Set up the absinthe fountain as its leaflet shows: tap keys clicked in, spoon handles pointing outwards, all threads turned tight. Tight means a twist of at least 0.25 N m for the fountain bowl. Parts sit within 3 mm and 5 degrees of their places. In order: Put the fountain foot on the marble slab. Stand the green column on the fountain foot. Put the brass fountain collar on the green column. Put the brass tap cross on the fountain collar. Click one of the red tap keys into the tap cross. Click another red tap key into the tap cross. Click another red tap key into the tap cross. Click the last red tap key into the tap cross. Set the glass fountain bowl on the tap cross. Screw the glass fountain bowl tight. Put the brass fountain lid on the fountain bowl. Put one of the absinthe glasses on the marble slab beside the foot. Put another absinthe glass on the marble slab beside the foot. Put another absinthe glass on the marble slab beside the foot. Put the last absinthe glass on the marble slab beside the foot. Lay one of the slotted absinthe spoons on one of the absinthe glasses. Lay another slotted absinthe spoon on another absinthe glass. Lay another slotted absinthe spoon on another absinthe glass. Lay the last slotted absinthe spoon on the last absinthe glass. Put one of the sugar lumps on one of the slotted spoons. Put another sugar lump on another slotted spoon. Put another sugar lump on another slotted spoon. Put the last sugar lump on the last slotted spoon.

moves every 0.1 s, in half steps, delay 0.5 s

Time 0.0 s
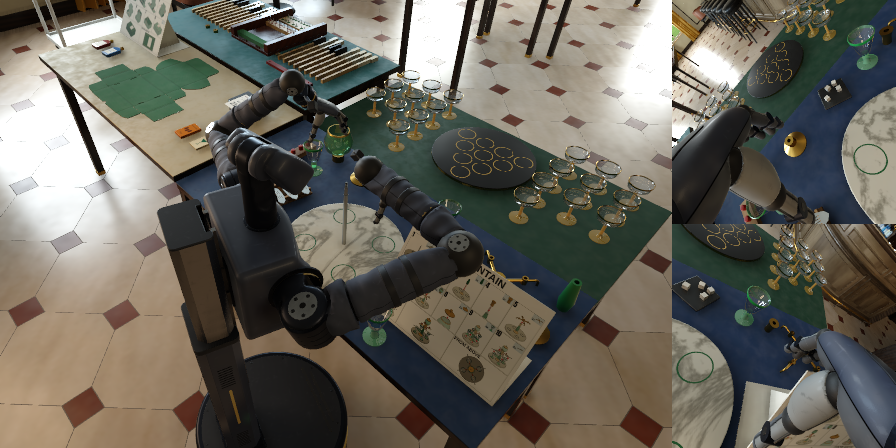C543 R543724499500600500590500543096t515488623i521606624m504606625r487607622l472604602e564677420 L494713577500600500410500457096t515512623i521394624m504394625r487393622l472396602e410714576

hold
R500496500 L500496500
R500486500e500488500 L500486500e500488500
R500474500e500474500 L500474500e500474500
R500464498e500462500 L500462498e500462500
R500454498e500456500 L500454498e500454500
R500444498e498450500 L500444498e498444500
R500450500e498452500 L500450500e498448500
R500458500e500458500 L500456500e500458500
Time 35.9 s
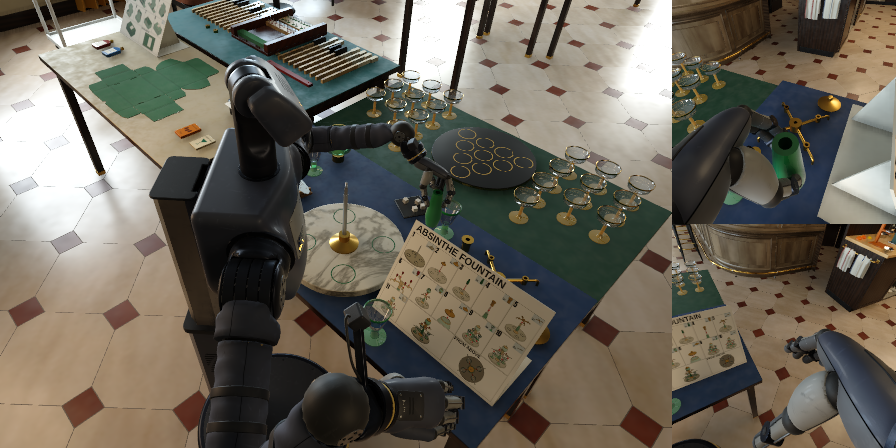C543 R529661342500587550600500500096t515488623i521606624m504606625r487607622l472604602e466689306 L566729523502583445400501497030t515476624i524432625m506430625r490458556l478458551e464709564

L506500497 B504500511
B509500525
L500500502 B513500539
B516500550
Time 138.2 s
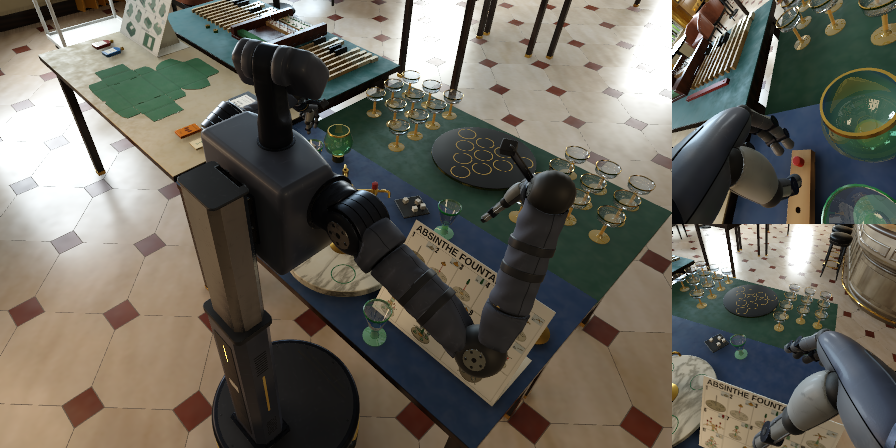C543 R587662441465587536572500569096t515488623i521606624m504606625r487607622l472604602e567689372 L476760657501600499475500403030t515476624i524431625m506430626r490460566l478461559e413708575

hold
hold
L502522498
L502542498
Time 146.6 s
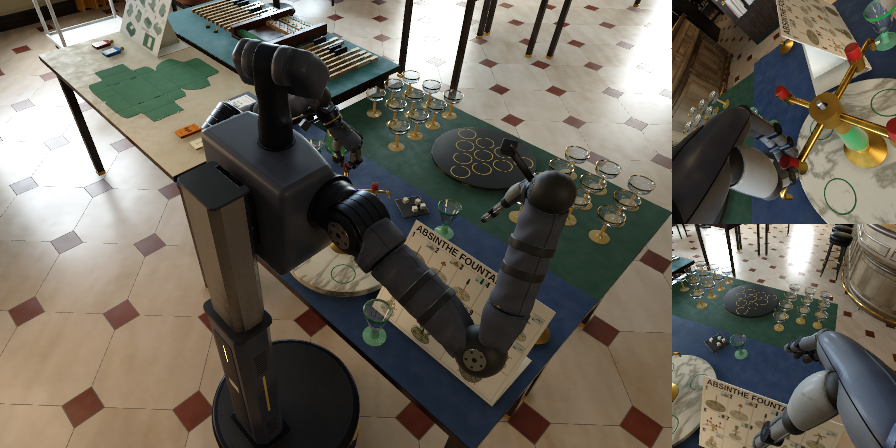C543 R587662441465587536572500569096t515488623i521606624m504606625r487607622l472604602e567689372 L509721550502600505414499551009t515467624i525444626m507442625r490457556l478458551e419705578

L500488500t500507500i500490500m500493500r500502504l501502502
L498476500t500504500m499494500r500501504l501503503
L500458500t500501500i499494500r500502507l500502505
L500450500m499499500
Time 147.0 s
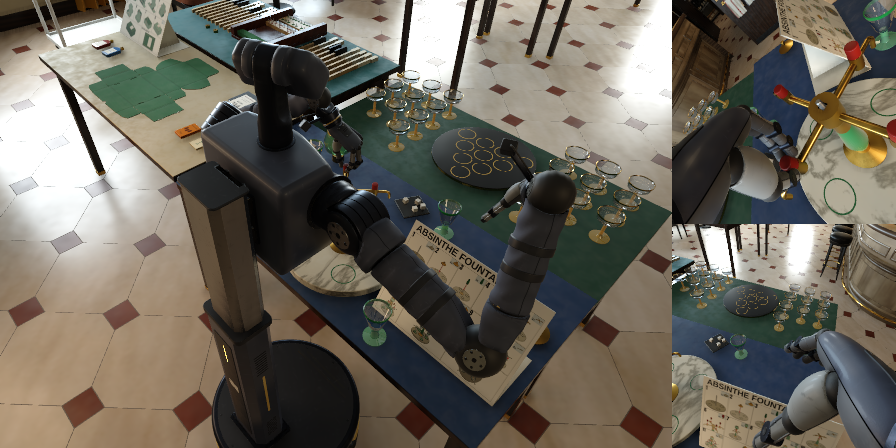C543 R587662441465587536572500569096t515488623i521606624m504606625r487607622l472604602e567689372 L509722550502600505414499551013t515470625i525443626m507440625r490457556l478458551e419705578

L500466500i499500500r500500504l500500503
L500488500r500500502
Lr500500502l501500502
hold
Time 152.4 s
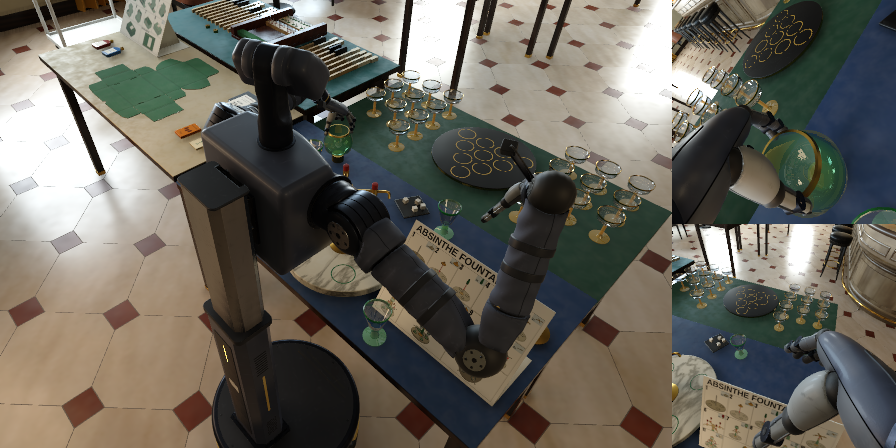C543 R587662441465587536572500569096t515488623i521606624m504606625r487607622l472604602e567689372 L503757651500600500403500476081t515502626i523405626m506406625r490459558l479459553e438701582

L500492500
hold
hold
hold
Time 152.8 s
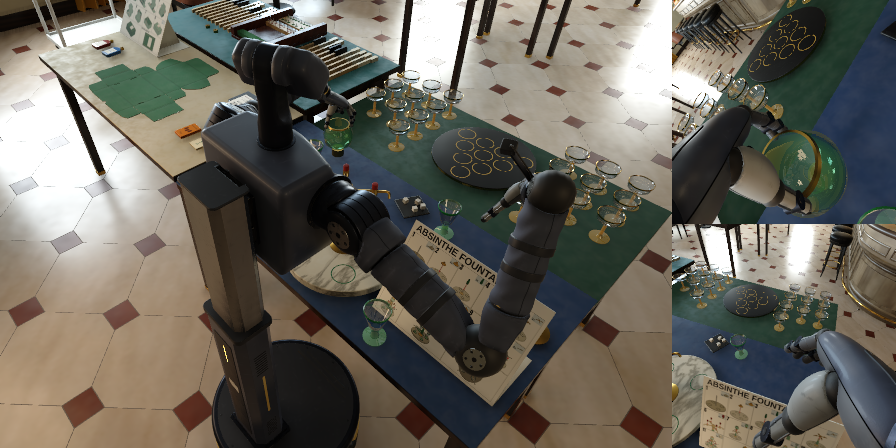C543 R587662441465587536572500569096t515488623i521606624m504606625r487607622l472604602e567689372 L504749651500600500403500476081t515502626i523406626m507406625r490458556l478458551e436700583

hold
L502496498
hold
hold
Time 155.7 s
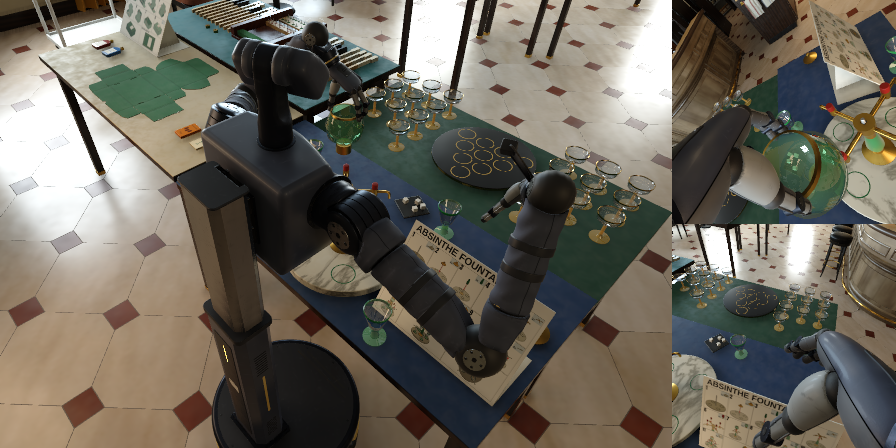C543 R587662441465587536572500569096t515488623i521606624m504606625r487607622l472604602e567689372 L507681559500600501412500548081t515502626i524406627m506406626r490457556l478458551e433687588

L499520490t502470500i498517501m500516499
L498512500500500500500t501479495i499509498m500510498
L500502502t501487494i500509497m500507499
Lt500500497i501501498m500501500r500499499
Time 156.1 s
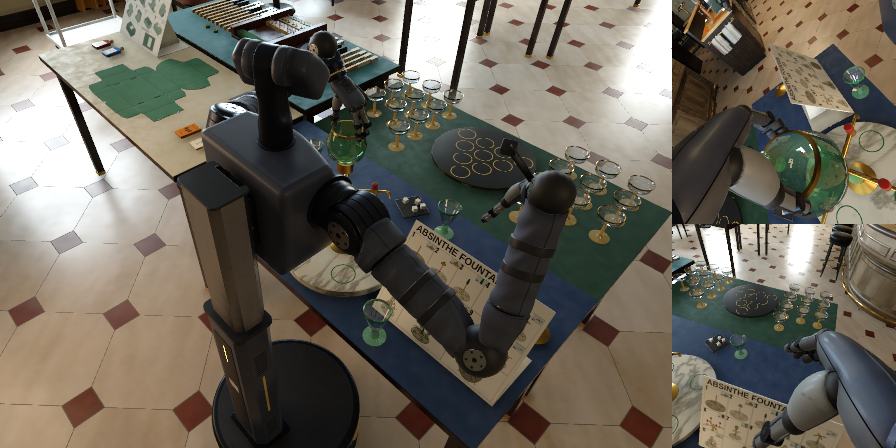C543 R588662441465587536572500569096t515488623i521606624m504606625r487607622l472604602e567689372 L509680533500600501427500569081t515502626i524406627m506406626r490457556l478458551e450687586

L502500500t499514501i501494500m500494501
L500506502t498520503i501490500m500491501
L500512504t499517502i500492500m500492501
L500512504t499512501i500495500m500494501r500501501l500501501
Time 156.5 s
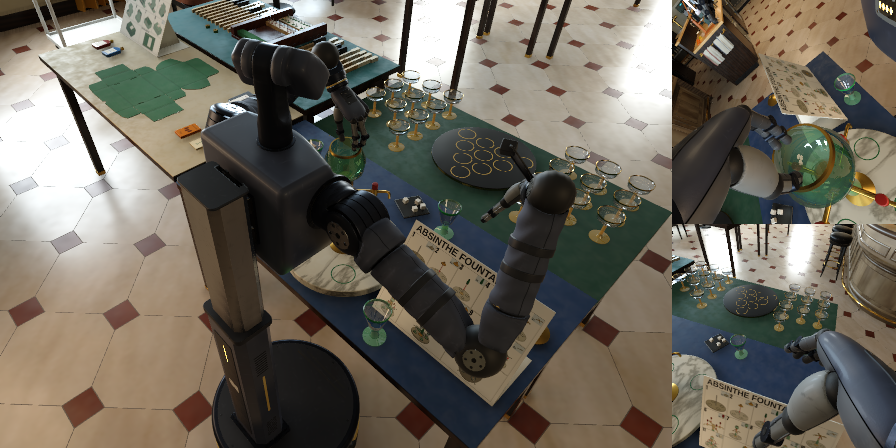C543 R587662441465587536572500569096t515488623i521606624m504606625r487607622l472604602e567689372 L509683528501600500430500572032t517471625i522423627m506423624r490457556l478458551e451689585

L500514502t500511501i500497500m500494501r500501503l501501502
Lt500511501i500498500m500493501r500501504l501501503
Lt500512501i500497500r500501504l501501504
Lm501492502r500501503
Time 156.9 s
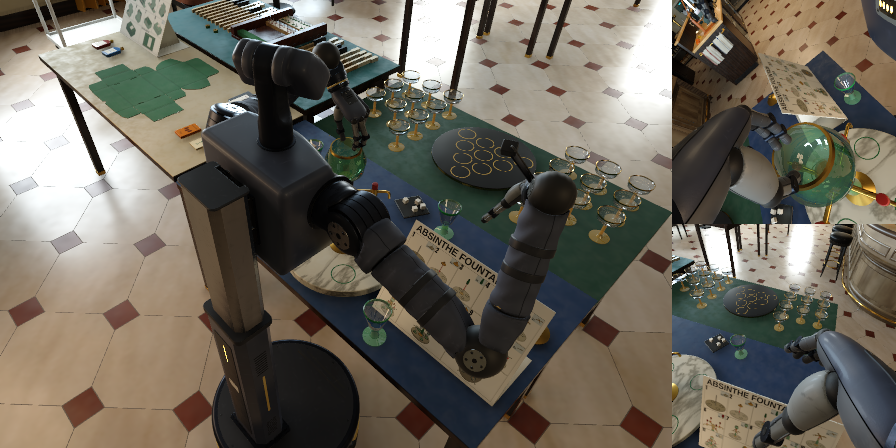C543 R588662441465587536572500569096t515488623i521606624m504606625r487607622l472604602e567689372 L509684528501600500430500572039t516476623i523421625m506421624r490457555l478458550e451690585

Lt500512501r500501503l500501503
Lt500513501
Rt500497499i500504498m500502499 Lm500492502r500501502l500500502
Rt499489495i500513494m500508496r500505498l500502499
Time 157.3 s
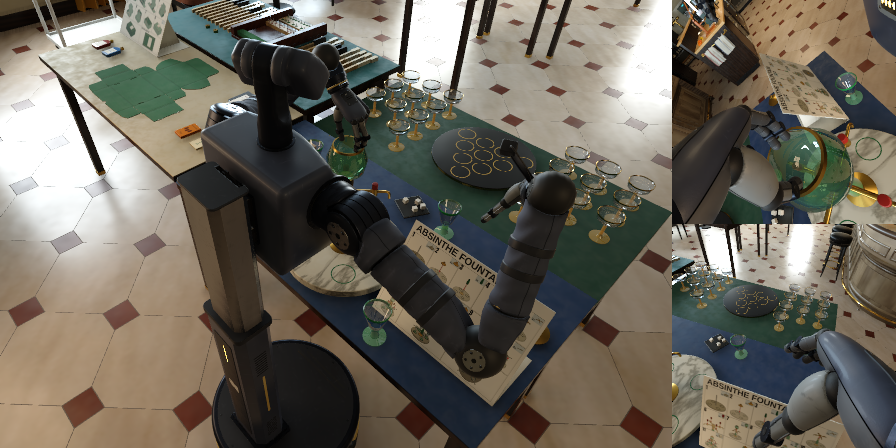C543 R587662441465587536572500569096t515488623i521606624m504606625r487607622l472604602e567689372 L509684528502600500430501572045t515479624i523417625m506422623r490458558l479459552e450690585

Rt498482489i500519488m500515490r500509495l499507495 Lr500500501
Rt503480486i500519487m500516489r500518488l498515488
Rt503486488i500513488m500515488r500518486l498516485
Rt502493493m500510491r500513489
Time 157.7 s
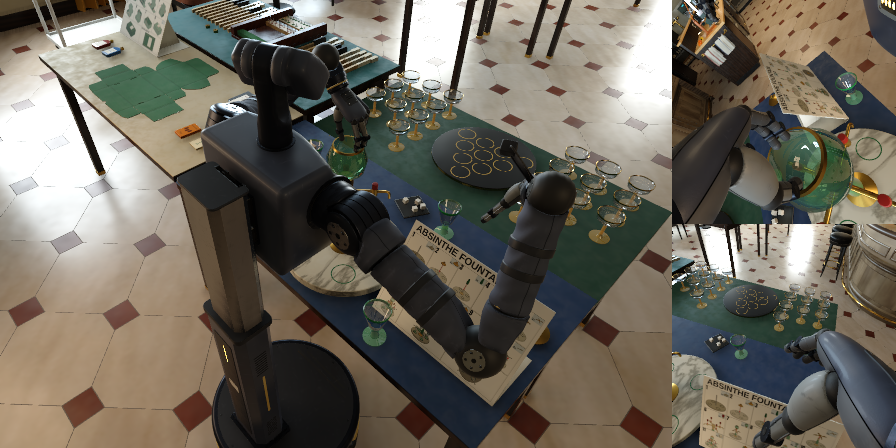C543 R587662441465587536572500569096t515488623i521606624m504606625r487607622l472604602e567689372 L509684528502600500430501572045t515479624i523417625m506422623r490459562l478460556e450690585

Rt497498497m500506495r500507494
Rt498499499r500503497l500504496
R499502506l499504496
R488508519505496506500l499504495 Li501496500r500500501
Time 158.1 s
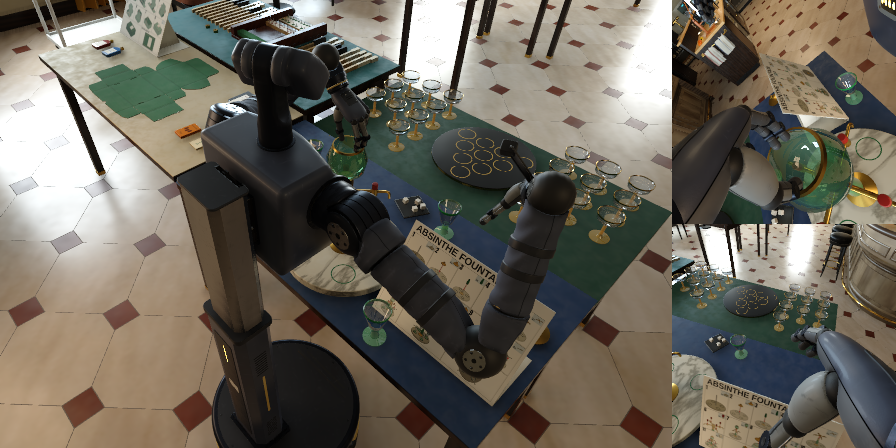C543 R587662441465587536572500569096t517466609i521626611m504624613r487624611l470617592e567689372 L509684528502600500430501572045t515479624i523417625m506422623r490459563l478460557e450690585

R478518539511492511500 Ll501501501
R466528560516488516500
R456536575518486520500
R450540580518486522500
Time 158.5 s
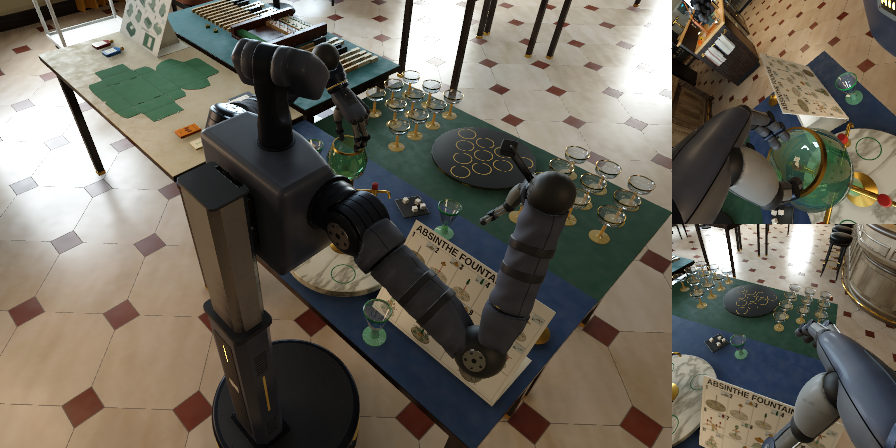C543 R587662441465587536572500569096t515464607i521629607m504630608r487630605l470622587e567689372 L509684528502600500430501572045t515479624i523417625m506422623r490459563l478460557e450690585

R450540582521484524500
R450540582521484524500
R450540582519486526500
R451540584517486526500
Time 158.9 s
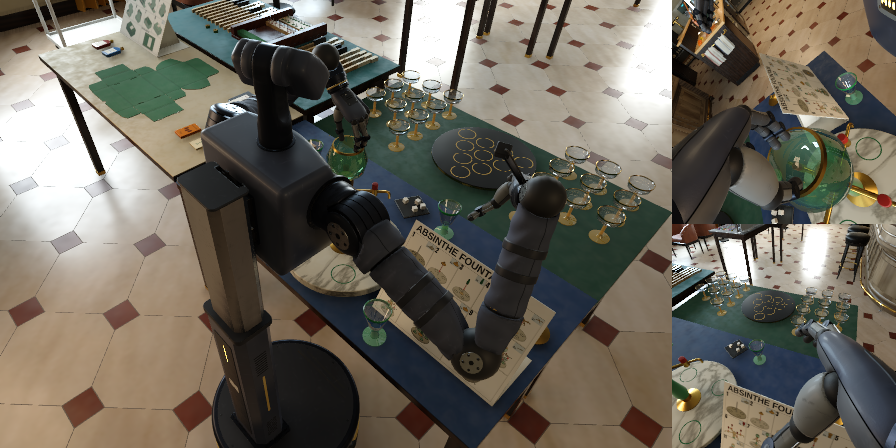C543 R581666451455580541567500574096t515464607i521629607m504630608r487631604l470623585e566694373 L509684528502600500430501572045t515479624i523417625m506422623r490459564l479461558e450690585

R451540584517486526500
R451540584517486526500
R451542584517486526500
R451542584515486527500
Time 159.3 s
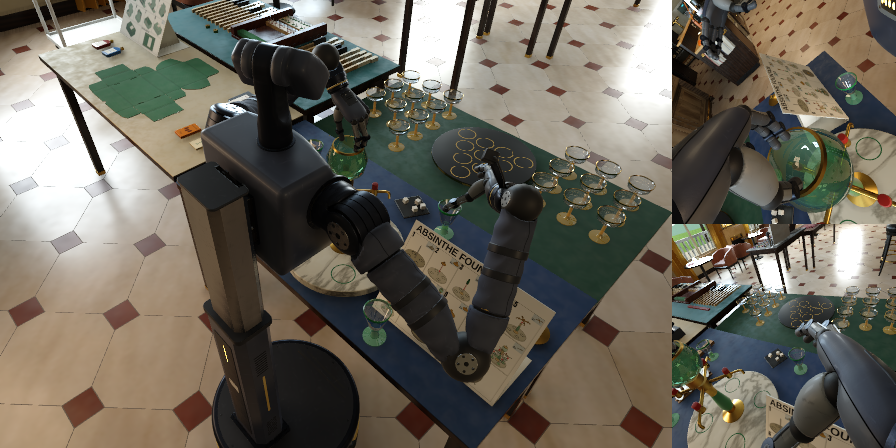C543 R569674468437564544558500581096t515464607i521629607m504630608r487631604l470623585e564702377 L509684528502600500430501572045t515479624i523417625m506422623r490459564l479461558e450690585

R451542584515486527500
R451542586513486527500
R449542586511486527500
R448540582511486527500
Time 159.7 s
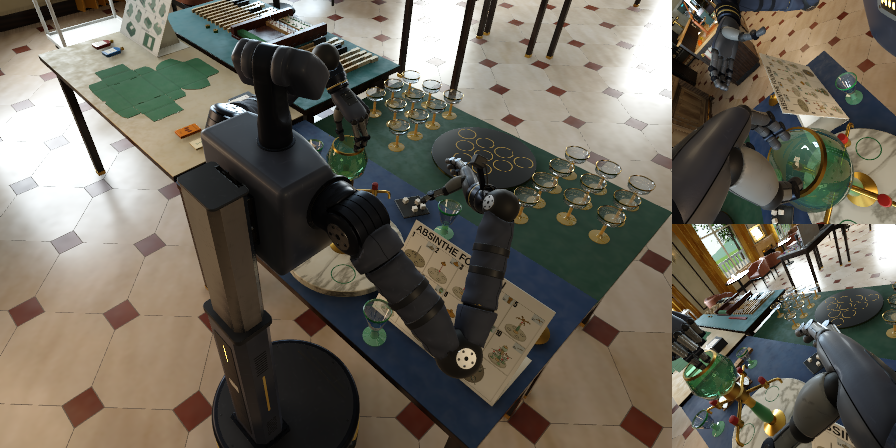C543 R558682485421545543548501588096t515464607i521629607m504630608r487631604l470623585e563710383 L509684528502600500430501572045t515479624i523417625m506422623r490459564l479461558e450690585

R448538578509488525500
R449530564506490519500
R451522550503494514500
R451514533
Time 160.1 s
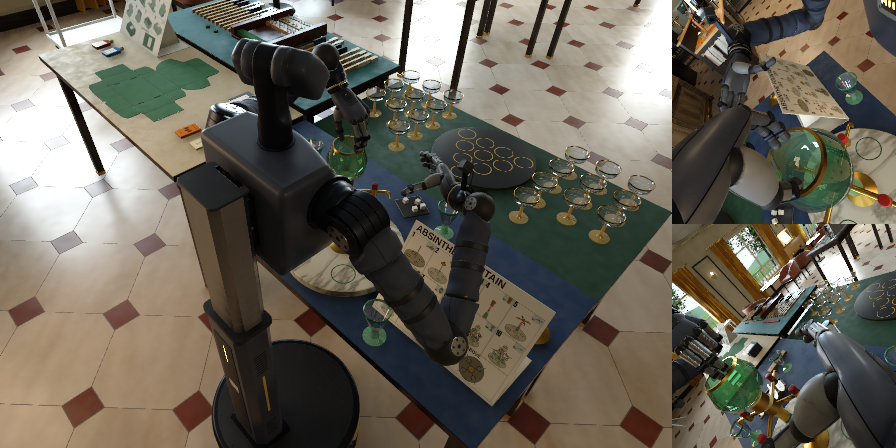C543 R545691505409521535536500593096t515464607i521629607m504630608r487631604l470623585e560725401 L509684528502600500430501572045t515479624i523417625m506422623r490459564l479461558e450690585

R450506521500500502500
R451502515
R455502513
R473502509
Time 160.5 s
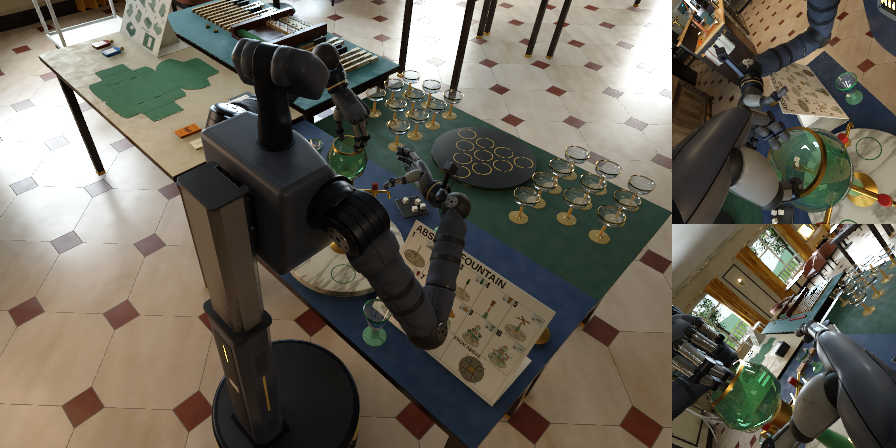C543 R535696517404505528528500596096t515464607i521629607m504630608r487631604l470623585e554732412 L509684528502600500430501572045t515479624i523417625m506422624r490459564l479461558e450690585

hold
hold
hold
hold
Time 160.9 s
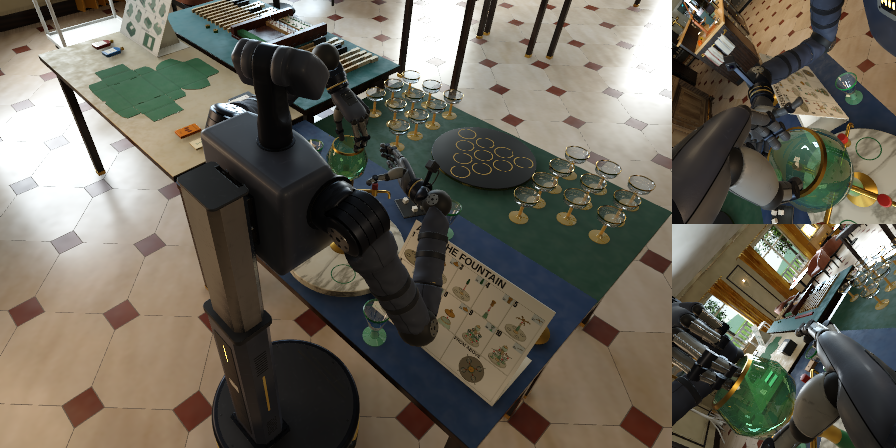C543 R524697522404503528528500596096t515464607i521629607m504630608r487631604l470623585e550735416 L509684528502600500430501572045t515479624i523417625m506422623r490459564l479461558e450690585

hold
R502502504
hold
R500502504
hold
R500500502
R498500502t500504503i500495504m500496504r500496504l501496505
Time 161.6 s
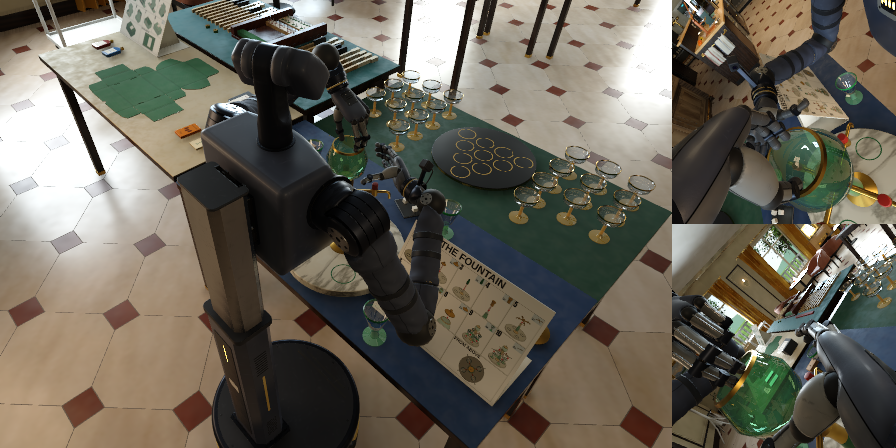C543 R522698522404504528528500596096t515464607i521629607m504630608r487631604l470623585e549736416 L509684528502600500430501572045t515479624i523417625m506422623r490459564l479461558e450690585

R488500505t500505505i500495505m500495505r500495505
R477500507t500504504i500495504m500495504
R471502509t500503503i500496503m500495503r500495504e483510510
R469502509t500503502m500497502
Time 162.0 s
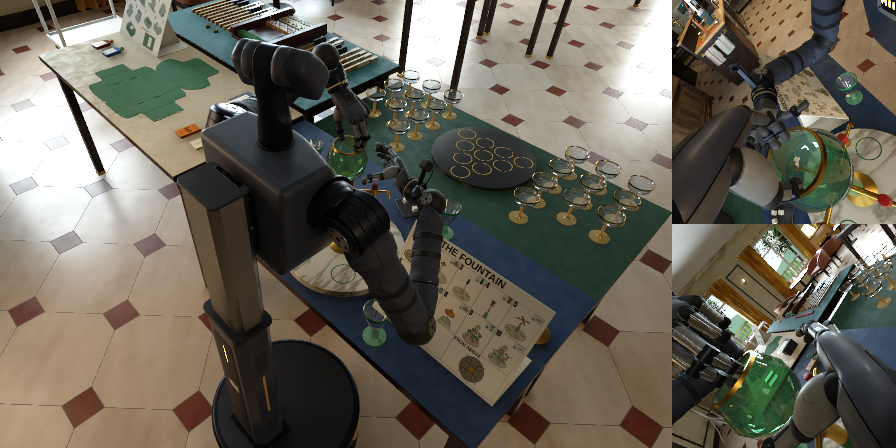C543 R522698523404504528528500596096t515464607i521629607m504630608r487631604l470623585e549736417 L509684528502600500430501572045t515479624i523417625m506422623r490459564l479461558e450690585

R469500509t500502501i500499500m500499500
R471502509t500502501i500498501m500499500
R473502509t500500501i500500501m500499501
R473502509t500501500i500500501m500500501
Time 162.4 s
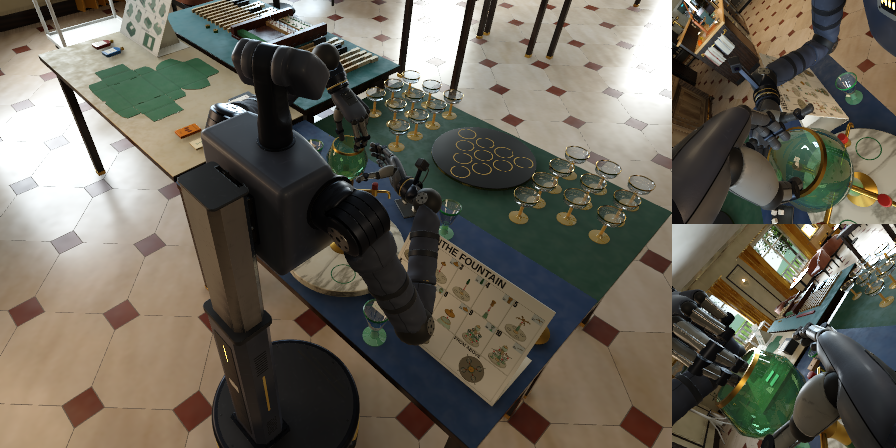C543 R518698524404503528528500596096t515468611i521624612m504625613r487625609l471619591e547737418 L509684528502600500430501572045t514479624i523417625m506422623r490459564l479461558e450690585

R483500506t500506503i500497501m500498501
Rt500501500i500499500m500500501
Ri500501499m500500501
Rt500499500i500499502m500497503r500496503l501496504
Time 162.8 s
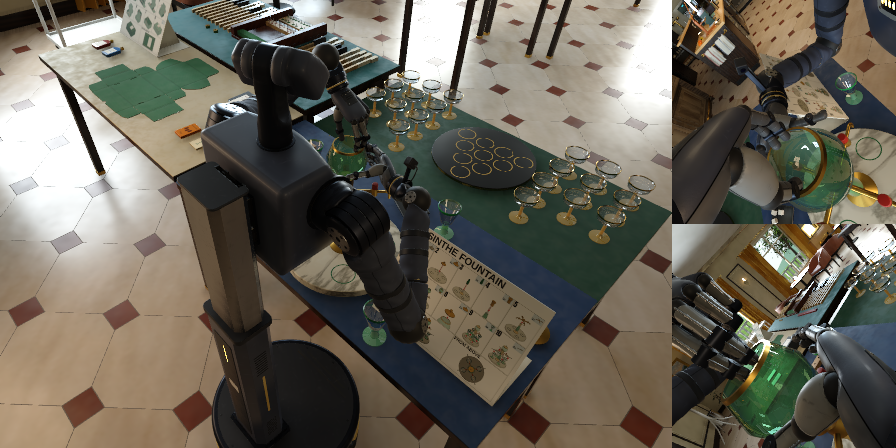C543 R512698526404504528528500596096t515471613i521622613m504623614r487623611l471619591e545738420 L509684528502600500430501572045t514479624i523417625m506422623r490459564l479461558e450690585

Rt500506504i500490507m500488508r500489508l501488510
Rt500509506i500488508m500487508r500489508
Rt500509505i500487507m500487506r500488507l500489508
Rt500506504i500495503m500494503r500494503l500493504
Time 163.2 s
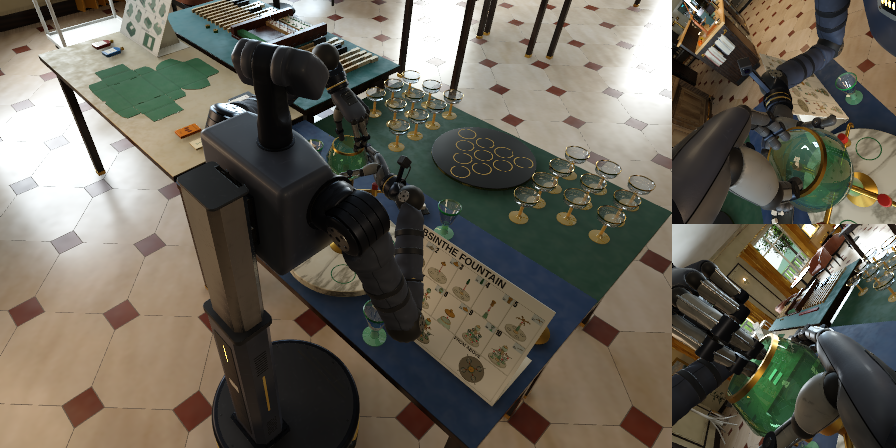C543 R509698526404504528528500596096t515473614i521621614m504622616r487623611l471619591e543739421 L509684528502600500430501572045t514479624i523417625m506422623r490459564l479461558e450690585

Rt500499500i500501499m500495501r500494502
Rt501497497i500496501m500500499r500496501l500499501
Rt502503500i499492503m500499500
Rt500510502i499489504m500496501
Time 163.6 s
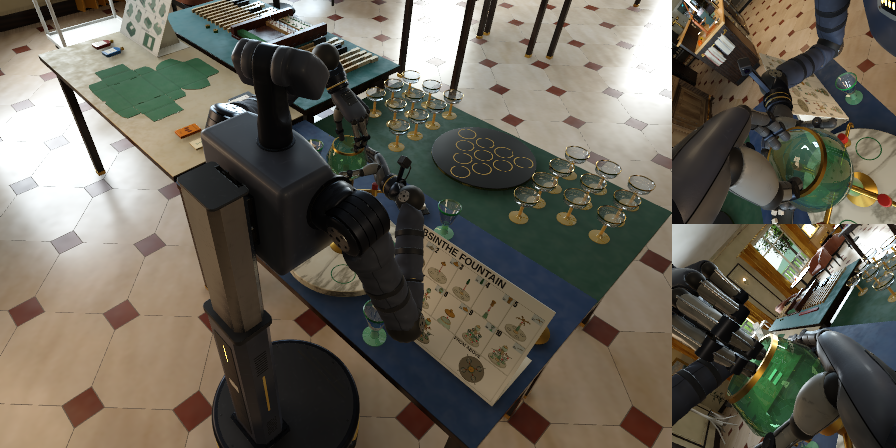C543 R509698526404504528528500596096t515480619i521612621m504609624r488611620l472607601e543739421 L509684528502600500430501572045t515479624i523417625m506422623r490459564l479461558e450690585

Rt500511503r500499500
Rt500509502i499489503m500495501r500498500l500499501
Ri499489504m500494501
Rt500507502r500497501
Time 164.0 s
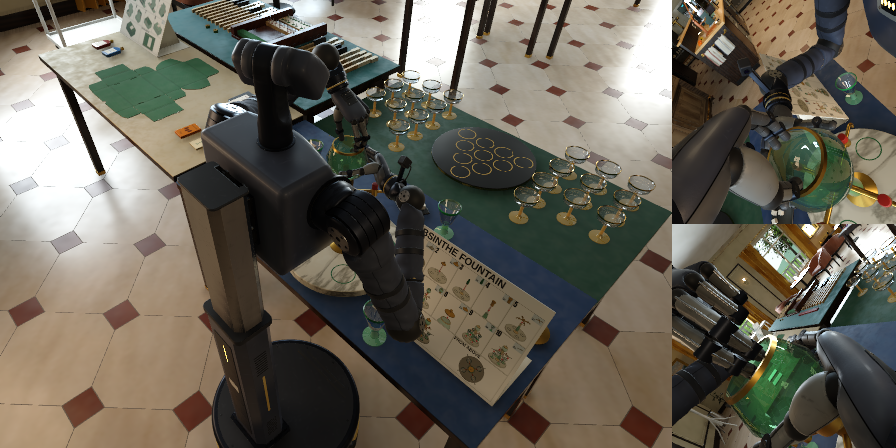C543 R509698526404504528528500596096t515480619i521612621m504608624r488605622l472603603e543739421 L509684528502600500430501572045t515479624i523417625m506422623r490459564l479461558e450690585

hold
Ri499487504
hold
hold
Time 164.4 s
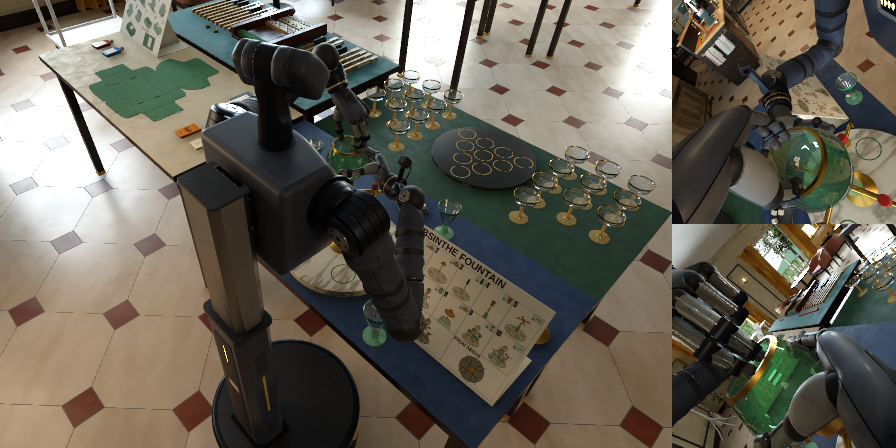C543 R510698526404504528528500596096t515486621i521609622m504607625r488605621l472602603e543739421 L509684528502600500430501572045t515479624i523417625m506422623r490459564l479461558e450690585

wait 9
Rt501506501i499488504 L500502502
L500492502
L500484502
L498478502t500512500i500496500m500493501
Rt498506501 L498470500t500512501i500494501m500493501r500500501
L498462498t500516500i500486501m500486501l500500501
L498474498t500519499i500485500m500482500r500500501
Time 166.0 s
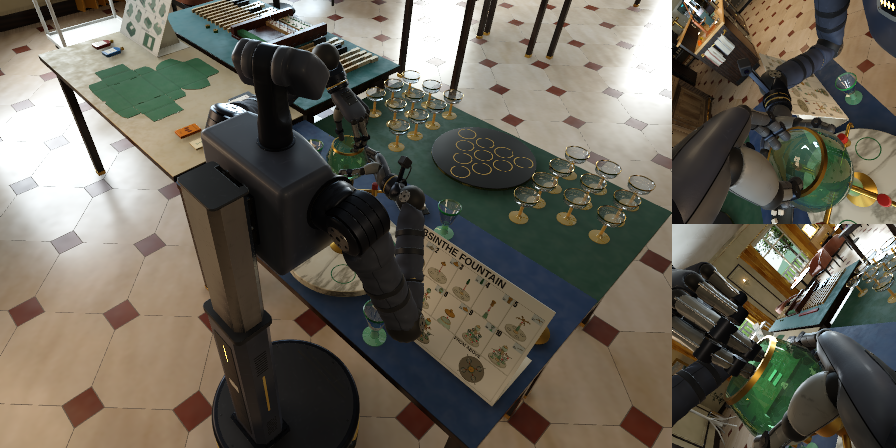C543 R510698527404503528528500596096t516486621i521610622m504606625r487604622l472601604e543739421 L509684528501600500430501572046t515480624i524417625m506421624r490459564l479461558e451690585

Li500489498m500486499r500500501l500500501
L500500500t500508498i500494498
hold
hold
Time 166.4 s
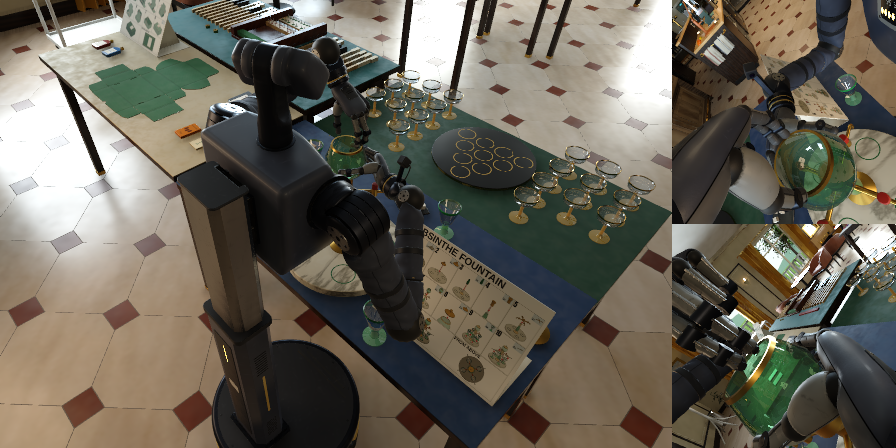C543 R509698527404504528528500596096t516486621i521610622m504606625r487604622l472601604e543739421 L509679529501600500430500572066t515493625i524412626m506412626r490459565l479461558e453687586

Li500497499
hold
L500502500
hold
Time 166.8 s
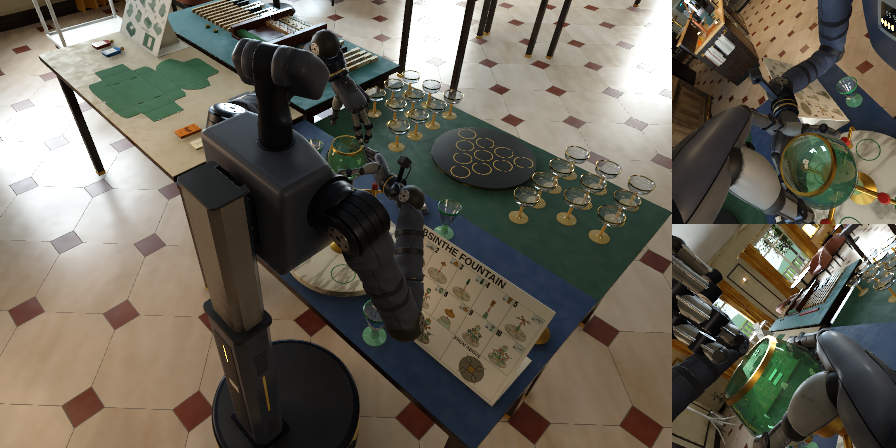C543 R509698527404503528528500596096t516486621i521610622m504606625r487604622l472601604e543739421 L509676529501600500430500572096t515511623i524399626m506394625r490460566l479461559e454684586

hold
hold
R500496500
R500494502
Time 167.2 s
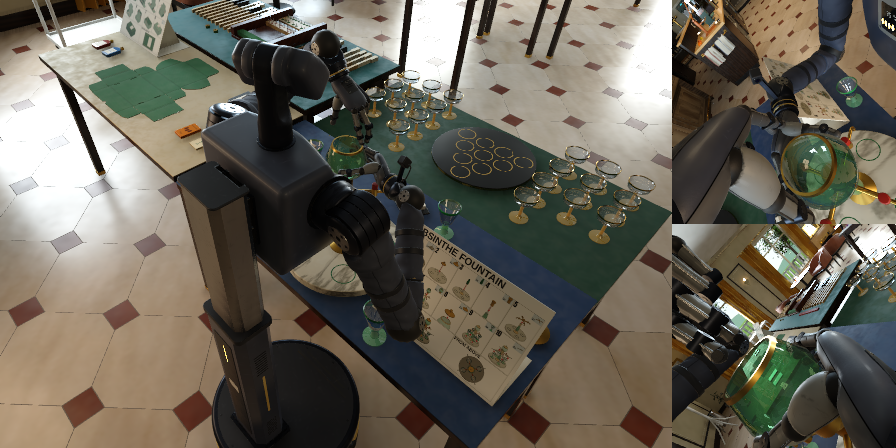C543 R509698527404503528528500596096t516486621i521610622m504606625r487604622l472601604e543739421 L509676529501600500430500572096t515513623i524395625m506394625r490460566l479461560e454684586

R502494504500500498500
R503494506
R503496508500500498500
R503496510500500496500
R503496506
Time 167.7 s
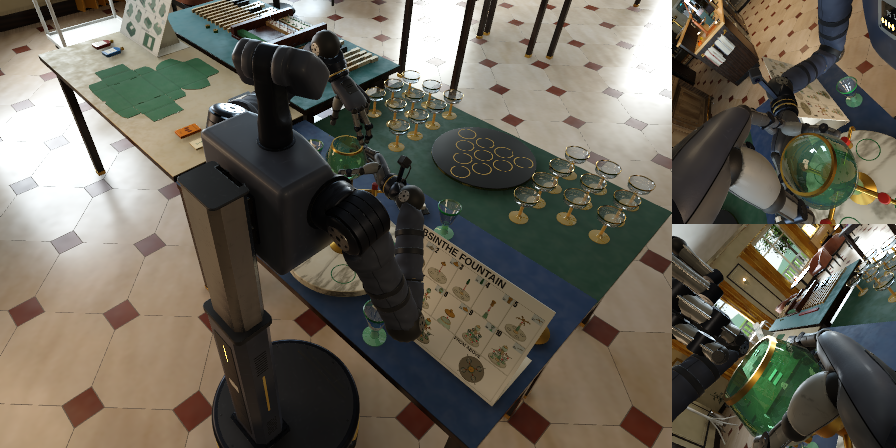C543 R509698527404504528528500596096t515486621i521610622m504606625r487604622l472601604e543739421 L509676529501600500430500572096t515513623i524395624m506394625r490460566l479461560e454684586

Rt502506501m502495501
hold
hold
hold
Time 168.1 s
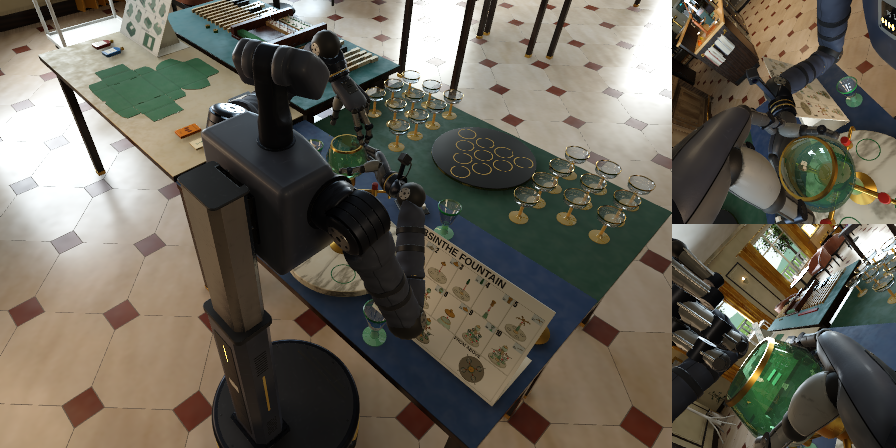C543 R510697528404505528528500596096t514485621i521609622m503606625r487604622l472601604e545738423 L509676529501600500430500572096t515513623i524395624m506394625r490460566l479461560e454684586

hold
R498498496
hold
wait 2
R500498500502500504500
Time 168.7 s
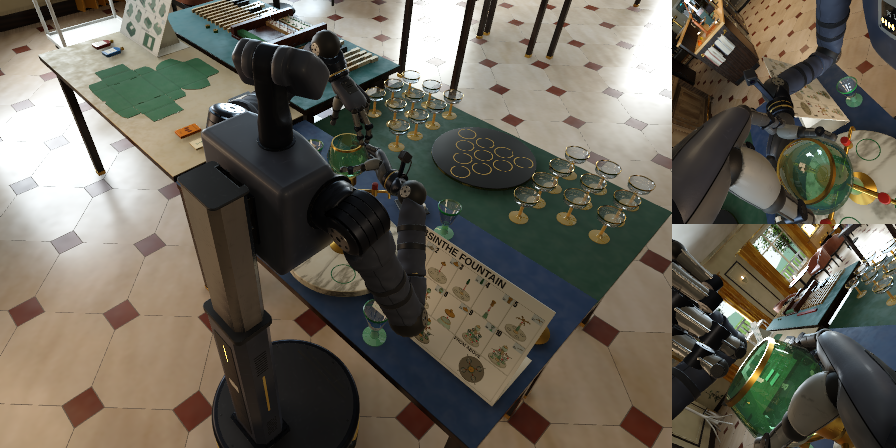C543 R510697529404506528528500596096t515485620i521609623m504606625r487603622l472601604e545738424 L509676529501600500430500572096t515513623i524395624m506394625r490460566l479461560e454684586

R502498502503500506500
R502500502503500508500
hold
R500500500500500504500
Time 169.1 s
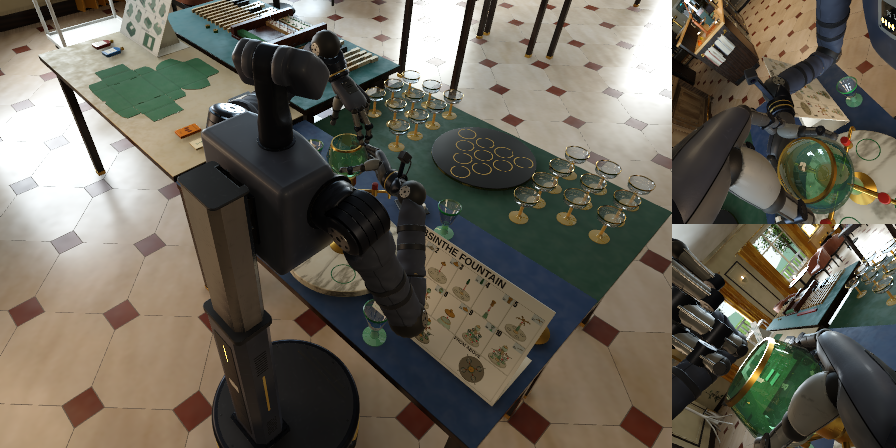C543 R510697528404506528528500596096t515485620i521609623m504606625r487603622l472601604e545738423 L509676529501600500430500572096t515513623i524395624m506394625r490460566l479461560e454684586

Rt503506502i499490503
hold
hold
hold
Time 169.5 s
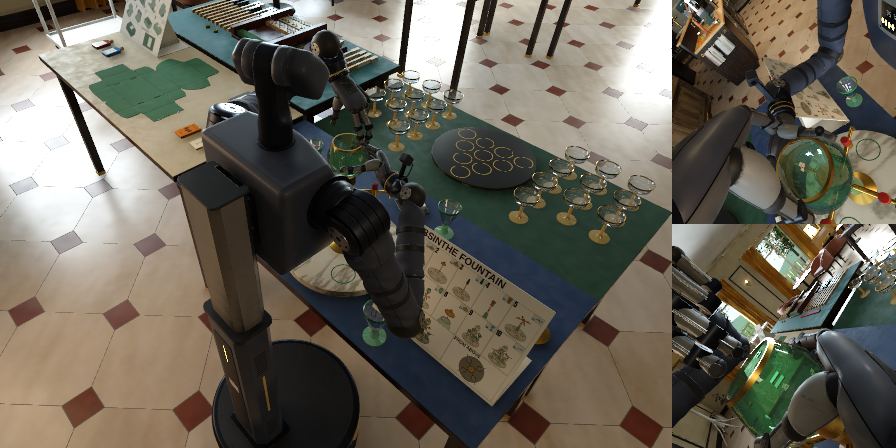C543 R510697529404502528528499596096t515485620i521609623m504606625r487603622l472601604e544739423 L509676529501600500430500572096t515513623i524395624m506394625r490460566l479461560e454684586

hold
R498498500502500502500
R498500500
R498502500t500506501
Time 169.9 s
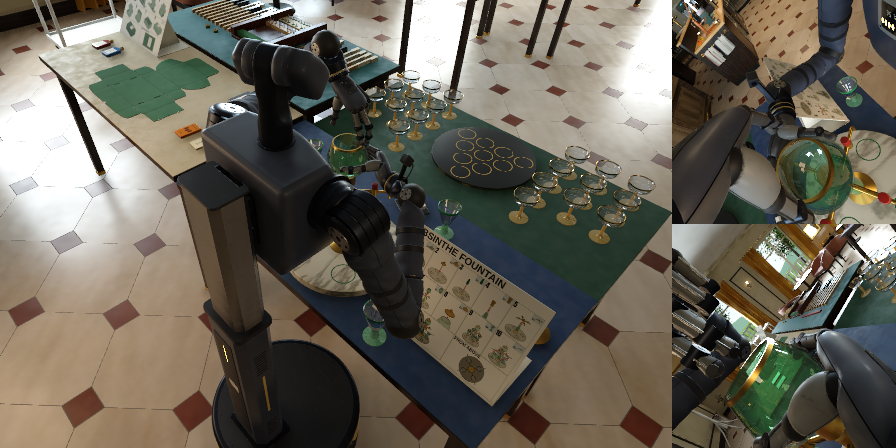C543 R510697529404500528528499596096t515484621i520608623m504605625r487603622l472601604e543739423 L509676529501600500430500572096t515513623i524395624m506394625r490460566l479461560e454684586

R500506498
R500506498
R500506498
R500506500
